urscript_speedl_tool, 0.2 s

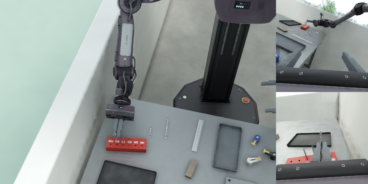R -74 1358 897, -13 21 -97, -99 0 14, 3. L 534 1326 1062, -99 11 2, 0 -25 97, 110. Camera 1437, 1 77 63, 100 -1 0

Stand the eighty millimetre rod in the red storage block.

speedl(in_tool([-0.008, 0.000, 0.000, 0.00, 0.00, 0.00]), a=5) # right
rq_move(255) # right
speedl(in_tool([0.000, 0.000, 0.000, 0.00, 0.00, 0.00]), a=5) # left
rq_move(0) # left
